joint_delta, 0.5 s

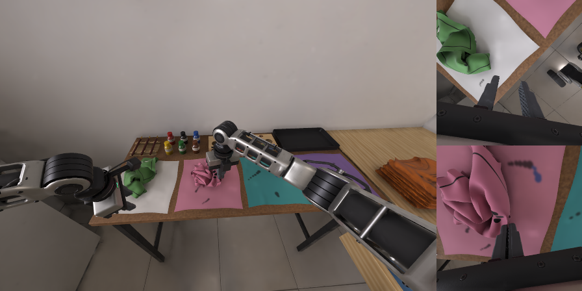R joints 55 8 -63 73 53 -95 37, 476 -10 854, -2 6 -100, 30 -95 -6, 2. L joints 71 76 -91 136 59 -72 4, 341 270 913, 26 0 -97, -84 -49 -22, 36. Torso joints 450. Base. Head 0 42. Camera 124 0 1330, 74 0 -67, 0 -100 0

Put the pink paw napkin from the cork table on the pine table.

R560499505544530468461498 L501500501501501499500500 B500500500 E500500
